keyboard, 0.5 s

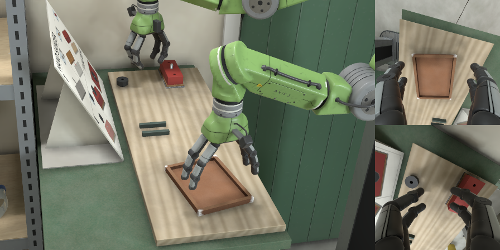R -70 778 1639, 1 100 0, 77 -1 64, 51, tips 19 -34 146, 18 34 146, -18 34 146, -18 -34 146. L 117 766 1083, 0 100 0, -90 0 -43, 126, tips 18 74 147, 18 -74 147, -18 -74 147, -18 74 147. Base. Camera 870, 3 52 86, 100 -6 0

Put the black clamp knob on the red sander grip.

R> a56 f6 s16 q19 x15 thumb 0 3 0 index 0 -5 0 middle 0 -6 0 ring 0 3 0
